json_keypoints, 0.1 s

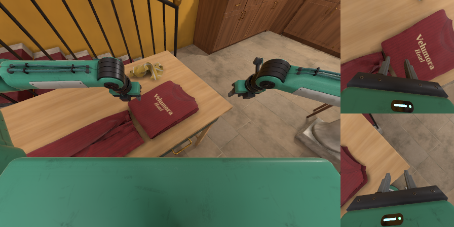R 513 -327 951, 41 0 -91, 0 -100 0, 39. L 480 176 961, 34 0 -94, -1 -100 0, 41. Base. Head 0 57. Camera 124 0 1383, 54 0 -84, 0 -100 0
{"right": {"points": [463.4, -326.8, 1060.6, 512.7, -297.3, 951.2, 512.9, -356.4, 951.3]}, "left": {"points": [439.4, 176.6, 1074.2, 479.6, 145.7, 961.2, 480.3, 206.6, 961.3]}, "base": [0.0, 0.0, 0.000], "head": [0.002, 1.001]}

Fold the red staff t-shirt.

{"right": {"points": [457.5, -306.8, 1060.7, 507.0, -278.3, 951.1, 501.8, -337.2, 949.4]}, "left": {"points": [440.1, 180.3, 1072.9, 479.0, 150.6, 959.2, 478.1, 211.5, 959.3]}, "head": [0.002, 0.999]}
